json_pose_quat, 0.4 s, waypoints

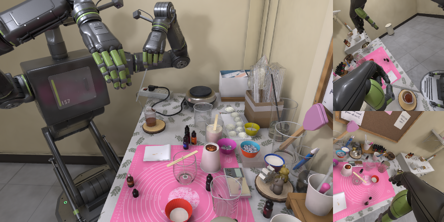R 476 23 350, 0 0 -100, 100 0 0, 96, tips 15 -12 123, 21 106 124, 4 106 125, -13 107 122, -28 104 102. L 297 241 274, -17 -13 -98, -64 77 1, 0, tips 19 -36 106, 19 -53 108, 7 -44 64, -10 -43 57, -22 -42 52. Camera 1001 -206 550, -70 52 -49, 62 78 -7
{"right": {"position": [0.476, 0.023, 0.350], "rotation": [0.000, -0.707, -0.708, 0.001], "gripper": 0.096, "thumb": [0.015, -0.012, 0.123], "index": [0.021, 0.106, 0.124], "middle": [0.004, 0.106, 0.125], "ring": [-0.013, 0.107, 0.122], "little": [-0.028, 0.104, 0.102]}, "left": {"position": [0.297, 0.241, 0.274], "rotation": [0.101, 0.337, -0.936, 0.031], "gripper": 0.000, "thumb": [0.019, -0.036, 0.106], "index": [0.019, -0.053, 0.108], "middle": [0.007, -0.044, 0.064], "ring": [-0.010, -0.043, 0.057], "little": [-0.022, -0.042, 0.052]}}

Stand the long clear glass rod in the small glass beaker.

{"right": {"position": [0.477, 0.023, 0.350]}, "left": {"position": [0.350, 0.266, 0.252], "thumb": [0.020, -0.040, 0.104], "index": [0.019, -0.050, 0.107]}}
